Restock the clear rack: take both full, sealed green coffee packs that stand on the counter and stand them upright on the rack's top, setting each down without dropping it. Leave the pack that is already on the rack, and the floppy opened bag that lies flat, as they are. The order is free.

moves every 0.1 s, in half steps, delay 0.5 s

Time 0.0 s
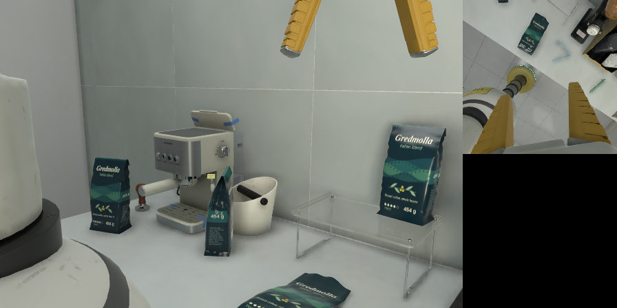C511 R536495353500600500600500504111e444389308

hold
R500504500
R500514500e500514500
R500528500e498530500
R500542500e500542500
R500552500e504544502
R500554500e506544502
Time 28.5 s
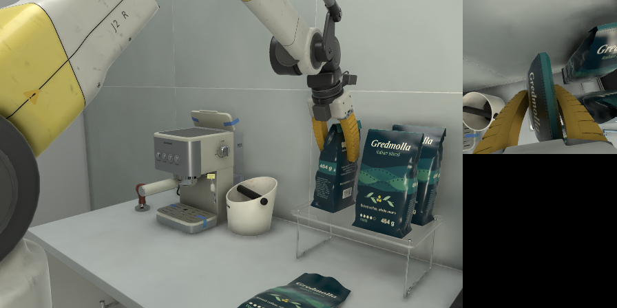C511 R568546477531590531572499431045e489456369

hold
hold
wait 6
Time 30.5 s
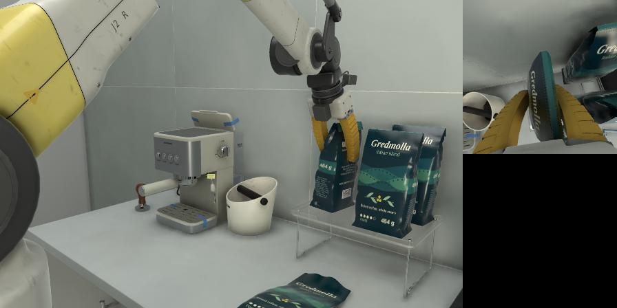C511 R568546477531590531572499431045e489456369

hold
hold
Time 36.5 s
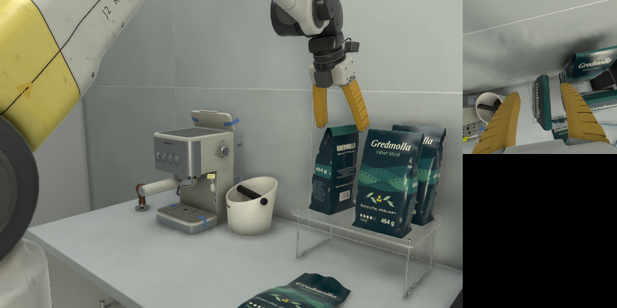C511 R568526476530590532572500431085e486451365

hold
hold
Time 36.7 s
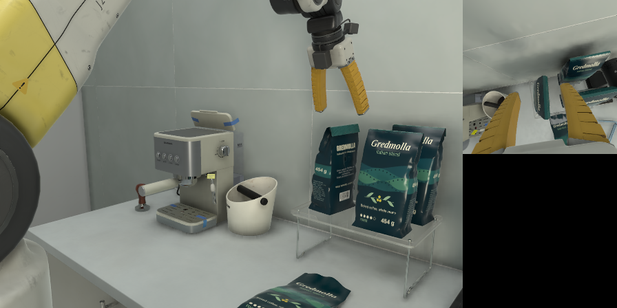C511 R566517474530590532572500431085e484447362

hold
hold
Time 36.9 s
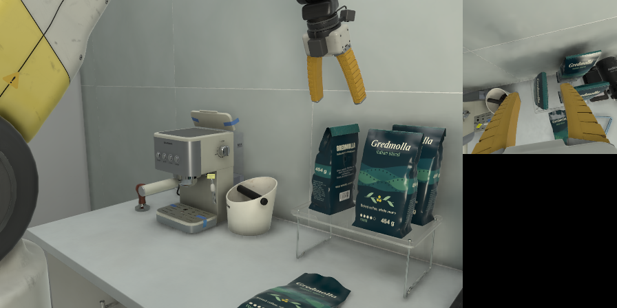C511 R563512471531590532572500431085e481443358

hold
hold
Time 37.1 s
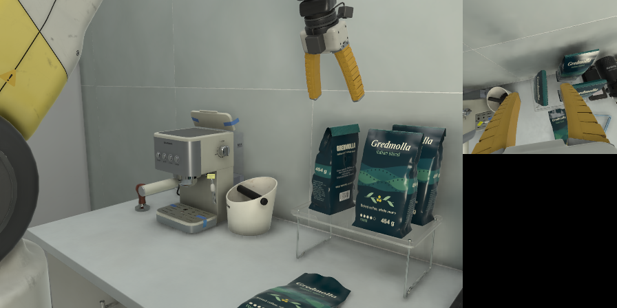C511 R562511470531590532572500431085e480442357

hold
hold
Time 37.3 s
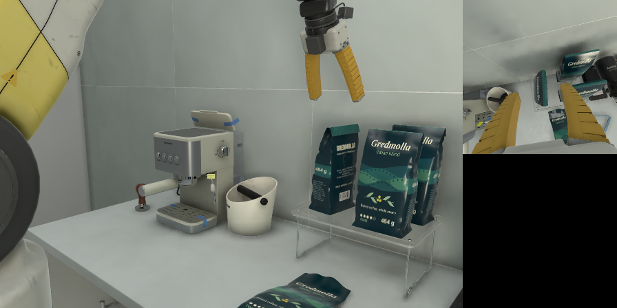C511 R562511470531590532572500431085e480442357

hold
hold
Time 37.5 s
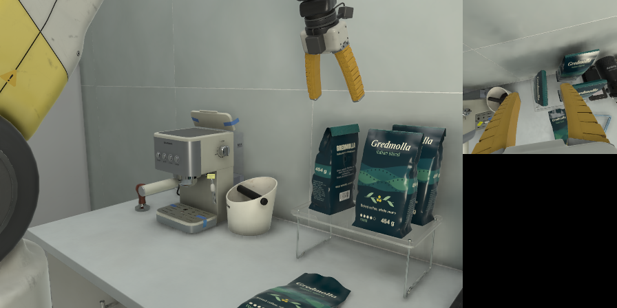C511 R562511470531590532572500431085e481442357

hold
hold
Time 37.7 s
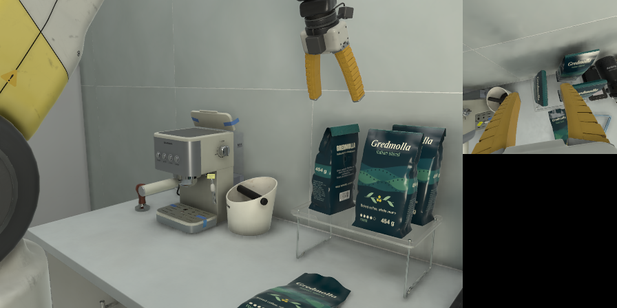C511 R562511470531590532572500431085e481442357

hold
hold
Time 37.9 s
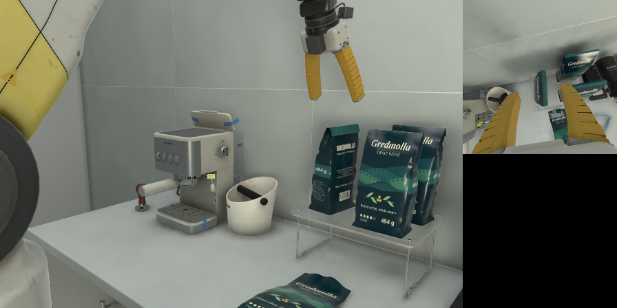C511 R562511470531590532572500431085e481442357

done
